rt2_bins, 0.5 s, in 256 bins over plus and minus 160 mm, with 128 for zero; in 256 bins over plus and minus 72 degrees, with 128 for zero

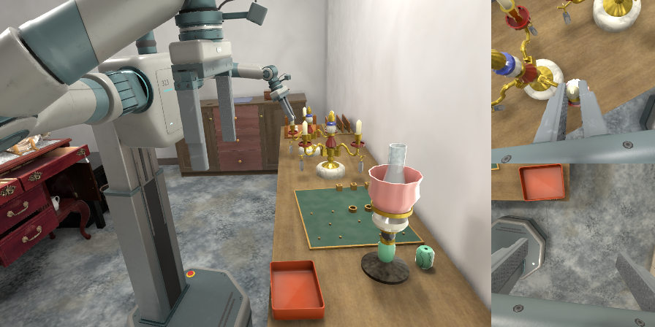R 454 -478 442, 0 0 -100, 0 -100 0, 128. L 447 593 227, 42 -7 -90, -23 -97 -3, 17. Base. Camera 638 -913 594, -28 89 -37, 96 26 -9

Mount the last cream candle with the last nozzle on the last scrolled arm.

0 128 128 128 128 128 128 0 128 128 128 128 128 128 194 128 128 128
